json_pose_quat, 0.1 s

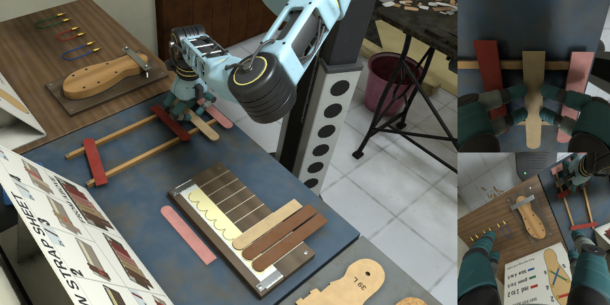R 490 -28 1149, 0 0 -100, 0 100 0, 112, tips 19 -66 131, 19 66 131, -19 66 131, -19 -66 131. L 324 139 827, 0 0 -100, -90 -43 0, 15, tips 18 16 108, 19 -16 107, -19 -16 107, -19 16 108. Base. Camera 475 974 1590, -21 -66 -72, -97 24 6
{"right": {"position": [0.490, -0.028, 1.149], "rotation": [0.001, 0.000, -1.000, 0.001], "gripper": 0.112, "thumb": [0.019, -0.066, 0.131], "index": [0.019, 0.066, 0.131], "middle": [-0.019, 0.066, 0.131], "ring": [-0.019, -0.066, 0.131]}, "left": {"position": [0.324, 0.139, 0.827], "rotation": [0.001, -0.846, 0.532, -0.002], "gripper": 0.015, "thumb": [0.018, 0.016, 0.108], "index": [0.019, -0.016, 0.107], "middle": [-0.019, -0.016, 0.107], "ring": [-0.019, 0.016, 0.108]}, "base": [0.000, 0.000, 0.000]}

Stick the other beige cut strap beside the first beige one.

{"right": {"position": [0.489, -0.028, 1.149]}, "left": {"position": [0.321, 0.160, 0.845], "rotation": [0.000, -0.820, 0.572, -0.002], "gripper": 0.000, "thumb": [0.018, 0.013, 0.106], "index": [0.019, -0.012, 0.105], "middle": [-0.019, -0.012, 0.105], "ring": [-0.019, 0.011, 0.105]}}
